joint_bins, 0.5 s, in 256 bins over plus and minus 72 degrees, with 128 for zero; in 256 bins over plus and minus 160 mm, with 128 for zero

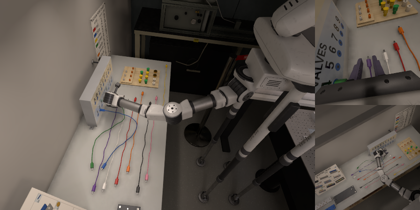R joints -28 74 87 49 59 67 78, 912 -124 857, 3 -71 -71, -100 -5 1, 29. Torso joints 690. Base. Camera 645 717 1760, 0 -67 -74, -99 -9 9

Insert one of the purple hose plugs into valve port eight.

130 127 128 124 128 129 131 66 128 128 128 128
